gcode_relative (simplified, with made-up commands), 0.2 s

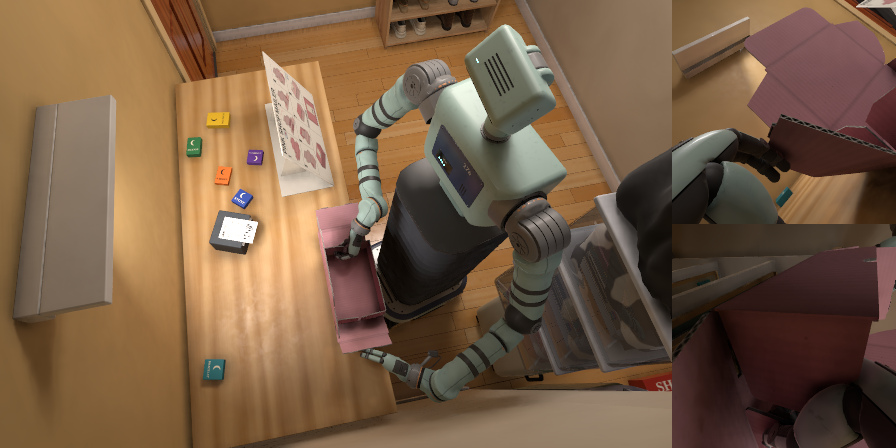R 377 -43 26, 63 -31 -71, 37 93 -7, 0, tips 10 30 104, 17 39 104, 2 41 104. L 430 302 80, 46 -47 -75, -52 53 -66, 60, tips 13 -3 105, 18 -75 105, 3 -76 105. Base. Camera 539 344 1300, -14 -35 -93, -90 43 -2

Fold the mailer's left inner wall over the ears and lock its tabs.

T2 G91 G1 X-2.1 Y-21.8 Z14.8 A-1.4 B-1.2 C-11.8 S63.0
